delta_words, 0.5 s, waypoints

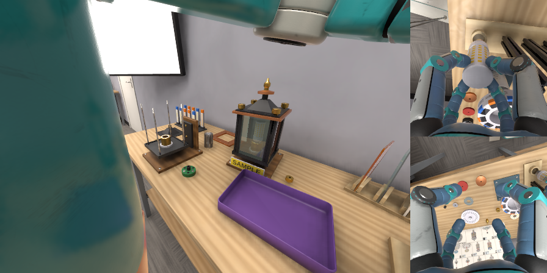R 345 -24 -261, 1 100 0, 32 0 95, 60, tips 0 -36 123, 36 0 123, 0 37 123, -37 0 123. L 276 199 -7, 0 100 0, -6 0 100, 30, tips 0 21 122, 23 0 122, 0 -23 122, -21 0 122. Base. Head 57 24. Camera 1127, 0 41 91, 100 0 0

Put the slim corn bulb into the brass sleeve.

R up 1 close 1t500501500i500500500m500500500r500500500 L left 37 up 66 away 147 ccw 18 close 14t500469479i458500466m500542466r540500467 B500500500
